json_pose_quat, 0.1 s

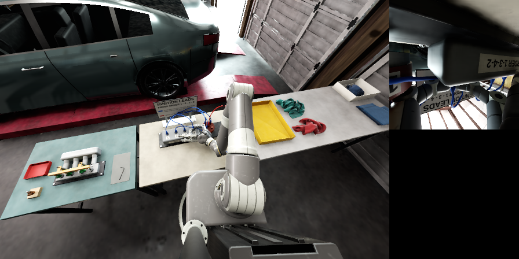R 557 152 813, 76 63 -19, -64 77 -2, 5, tips 0 -17 158, 30 125 157, 0 11 159, -30 126 156. Base. Camera 7 154 1653, 54 -2 -84, -3 -100 0
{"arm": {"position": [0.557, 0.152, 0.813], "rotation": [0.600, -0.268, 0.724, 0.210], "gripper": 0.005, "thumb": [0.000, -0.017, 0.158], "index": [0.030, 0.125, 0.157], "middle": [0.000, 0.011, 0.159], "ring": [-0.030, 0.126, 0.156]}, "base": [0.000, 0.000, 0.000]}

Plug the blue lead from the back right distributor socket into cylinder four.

{"arm": {"position": [0.558, 0.151, 0.804], "rotation": [0.597, -0.264, 0.727, 0.215], "gripper": 0.000, "thumb": [0.000, -0.007, 0.153], "index": [0.030, 0.128, 0.154], "middle": [0.000, -0.002, 0.153]}}
